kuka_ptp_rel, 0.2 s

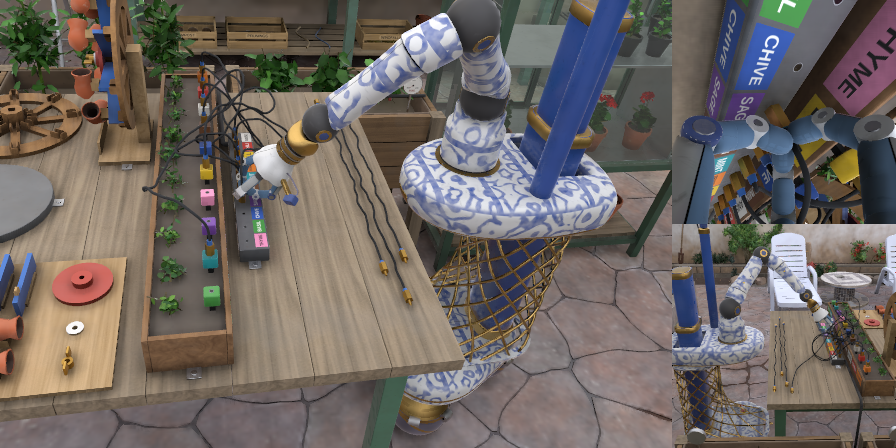R joints -53 42 -45 112 21 6 13, 616 82 55, 59 -21 -78, 78 -8 62, 1, tips 0 -2 125, 9 7 132, -10 5 132. Torso joints 490. Base. Camera 698 1093 805, -22 -74 -63, -97 21 9

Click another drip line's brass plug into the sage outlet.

PTP_REL {A1 0.50, A2 0.64, A3 0.67, A4 -0.15, A5 0.17, A6 -0.55, A7 0.08}
GRIP(1.5)
SET_thumb({thumb_x 0.0, thumb_y -0.3, thumb_z 1.0})
